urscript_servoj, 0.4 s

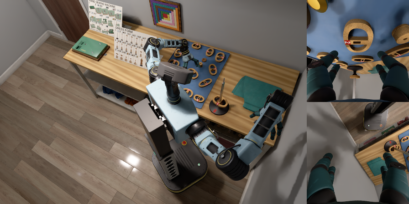R joints 15 134 11 108 -40 99 111, 333 -341 491, 0 0 -100, 0 100 0, 112, tips 19 -66 131, 19 66 131, -19 66 131, -19 -66 131. L joints 83 74 -118 74 -40 63 -22, 430 400 77, 2 -59 -81, 100 4 0, 90, tips 18 53 131, 19 -53 132, -19 -54 131, -19 54 131. Torso joints 759. Base. Camera -192 -544 1504, 13 51 -85, 86 -48 -16
servoj([0.2620, 2.3398, 0.1913, 1.8845, -0.6934, 1.7317, 1.9296]) # right
rq_move(0) # right
set_thumb([0.019, -0.066, 0.131]) # right
set_index([0.019, 0.066, 0.131]) # right
set_middle([-0.019, 0.066, 0.131]) # right
set_ring([-0.019, -0.066, 0.131]) # right
servoj([1.4443, 1.2842, -2.0534, 1.2848, -0.6995, 1.1036, -0.3761]) # left
rq_move(50) # left
set_thumb([0.018, 0.053, 0.131]) # left
set_index([0.019, -0.053, 0.132]) # left
set_middle([-0.019, -0.054, 0.131]) # left
set_ring([-0.019, 0.054, 0.131]) # left
set_torso([0.759])
set_base([0.000, 0.000, 0.0000])

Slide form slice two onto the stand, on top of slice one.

servoj([0.2608, 2.3402, 0.1918, 1.8839, -0.6932, 1.7314, 1.9294]) # right
servoj([1.3946, 1.2455, -2.0520, 1.2463, -0.6626, 1.0710, -0.4048]) # left
rq_move(49) # left
set_thumb([0.018, 0.054, 0.131]) # left
set_index([0.019, -0.054, 0.131]) # left
set_middle([-0.019, -0.053, 0.131]) # left
set_ring([-0.019, 0.053, 0.131]) # left
